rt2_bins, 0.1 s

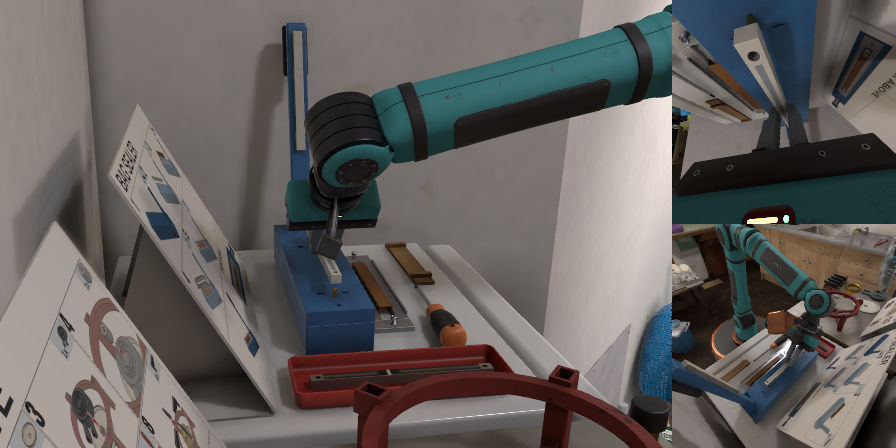R 667 -310 100, -10 -63 -77, 99 -16 0, 12. Camera 975 570 429, -33 -89 -31, -94 34 2

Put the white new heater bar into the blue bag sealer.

0 128 128 128 128 128 129 233
